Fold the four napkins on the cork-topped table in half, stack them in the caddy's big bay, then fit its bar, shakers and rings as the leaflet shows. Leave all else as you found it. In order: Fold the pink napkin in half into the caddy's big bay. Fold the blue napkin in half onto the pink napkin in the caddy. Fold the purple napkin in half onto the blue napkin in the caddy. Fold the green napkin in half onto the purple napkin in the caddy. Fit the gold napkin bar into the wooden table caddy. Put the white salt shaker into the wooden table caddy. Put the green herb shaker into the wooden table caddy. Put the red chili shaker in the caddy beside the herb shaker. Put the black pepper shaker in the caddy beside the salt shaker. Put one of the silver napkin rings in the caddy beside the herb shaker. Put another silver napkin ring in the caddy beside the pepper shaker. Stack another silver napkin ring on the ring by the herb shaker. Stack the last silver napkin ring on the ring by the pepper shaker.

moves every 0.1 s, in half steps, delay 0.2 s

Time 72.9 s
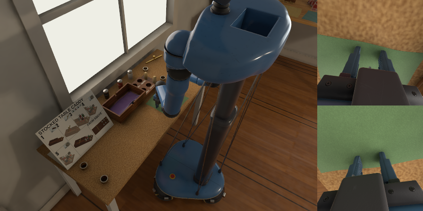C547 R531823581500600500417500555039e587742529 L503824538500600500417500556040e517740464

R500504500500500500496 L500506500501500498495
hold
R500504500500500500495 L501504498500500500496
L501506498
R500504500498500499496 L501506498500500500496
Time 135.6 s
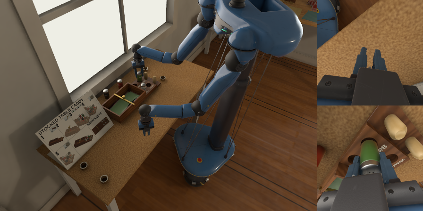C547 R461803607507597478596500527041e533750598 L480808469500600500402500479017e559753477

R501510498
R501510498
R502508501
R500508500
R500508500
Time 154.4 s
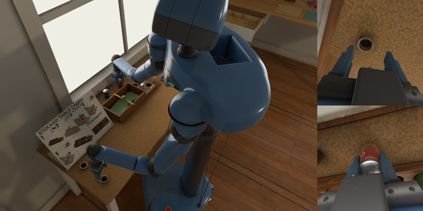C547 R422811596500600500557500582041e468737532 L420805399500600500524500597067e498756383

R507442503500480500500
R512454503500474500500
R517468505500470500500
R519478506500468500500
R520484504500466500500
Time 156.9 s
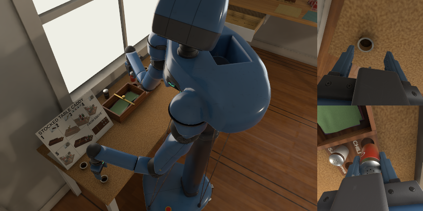C547 R449792594501600500420500560041e483748523 L420805399500600500524500597067e498756383

R503534499
R500530500500500500500
R500522500
R500514500
R500506500
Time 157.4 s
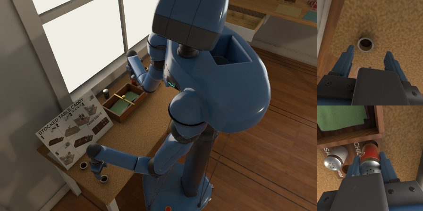C547 R451801593501600500416501555041e485749521 L420805399500600500524500597067e498756383

hold
hold
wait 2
R501502498
R500506500499500502500
R500508500
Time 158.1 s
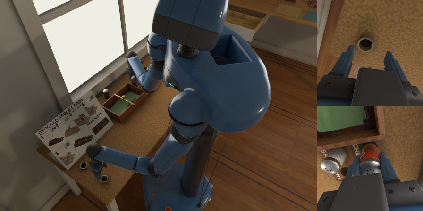C547 R451803593501600500416500555041e485749521 L420805399500600500524500597067e498756383

R502508501
R502508501
R500506500
R501506498
R501508498
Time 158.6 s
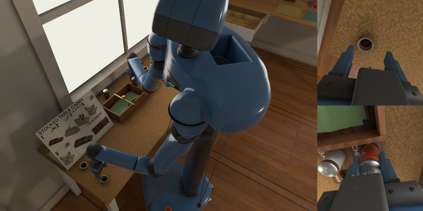C547 R451805594500600500416500555041e485749521 L420805399500600500524500597067e498756383

R500510500
R500508500
R500506500
R500508500
R500508500
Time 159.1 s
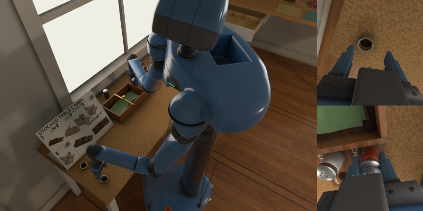C547 R451808594500600500416500555041e485749521 L420805399500600500524500597067e498756383

R500508500
R500506500
hold
hold
R500502500500500500517
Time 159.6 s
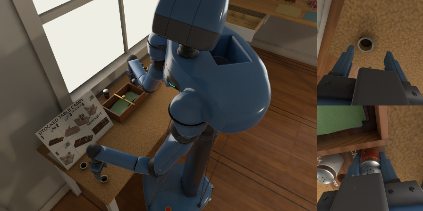C547 R451810594500600500416500555041e485749521 L420805399500600500524500597067e498756383

hold
hold
hold
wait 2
R501500498
hold
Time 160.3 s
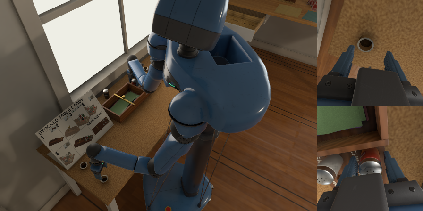C547 R451810594500600500416500555058e485749521 L420805399500600500524500597067e498756383

R500498500
R500488500
R500476500
R500464500
R500454500
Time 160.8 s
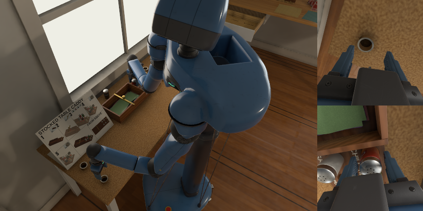C547 R451808593500600500416500555058e485749521 L420805399500600500524500597067e498756383

R493452495
R486458492
R488476493
hold
hold
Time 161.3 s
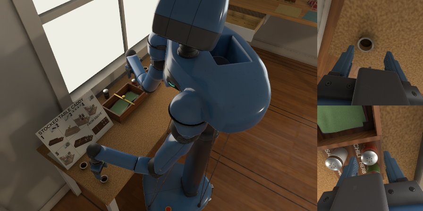C547 R449797592500600500416500555058e484749521 L420805399500600500524500597067e498756383

hold
R485492494500510500500
R468486487500522500503
R460488482500530500500
R455494478500534500500
R450496474500536500500
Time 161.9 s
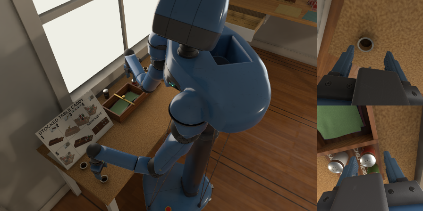C547 R445795591500600500421500562058e483749521 L420805399500600500524500597067e498756383

R447498472500536500500
R445498471500534500500
R445498471499534502500
R445500471499536502500
R444500469500536500503
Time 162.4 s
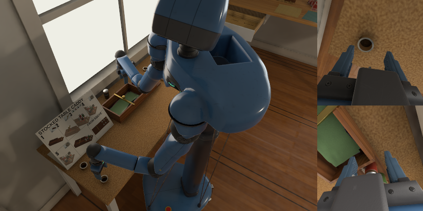C547 R431794584500600500446500584061e477748519 L420805399500600500524500597067e498756383

R445498471500534500500
R447498472500534500500
R452500474499536502500
R457500478499534502500
R461500480500528500500
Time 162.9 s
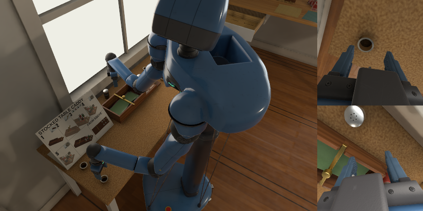C547 R415794575500600500478500598064e470746518 L420805399500600500524500597067e498756383

R464502481500522500500
R466508482500516500500
R467512485499512502500
R473514487499512502500
R477516488500512500500
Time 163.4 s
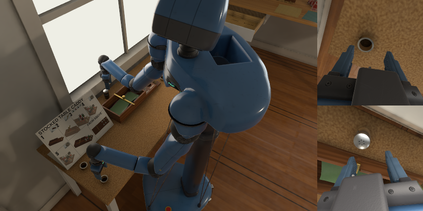C547 R404795570500600500503500600064e464744517 L420805399500600500524500597067e498756383

R484514491500510500500
R488510493500508500500
hold
hold
hold
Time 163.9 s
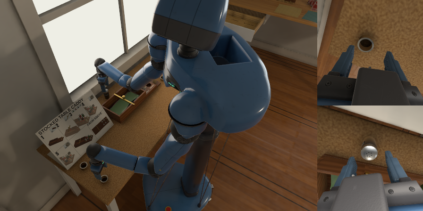C547 R398800567500600500514500599064e461742517 L420805399500600500524500597067e498756383

R500508500
R500520500500500500496
R499532502
R499538502500500500494
R500538500
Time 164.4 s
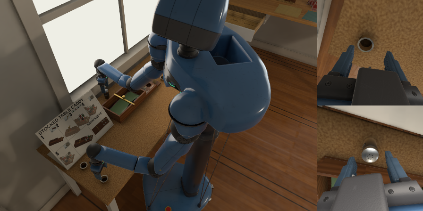C547 R398802567500600500514500599064e461742517 L420805399500600500524500597067e498756383

R500536500
R500528500501500503500
R500518500
R500510500
hold
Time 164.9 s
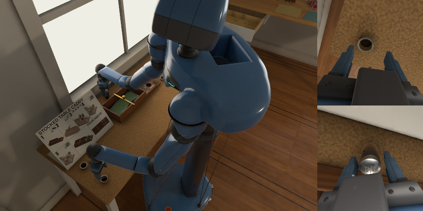C547 R398812567500600500514500599058e460741518 L420805399500600500524500597067e498756383

hold
R500498500500500500460
R502500501500500500460
R500500500500500500460
R500500500500502500460
R500498500500500500460
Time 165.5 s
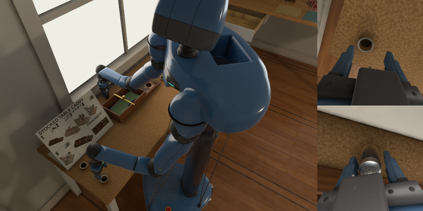C547 R398813567499600500514500599048e460741518 L420805399500600500524500597067e498756383

hold
R500498500500500500500
hold
hold
hold
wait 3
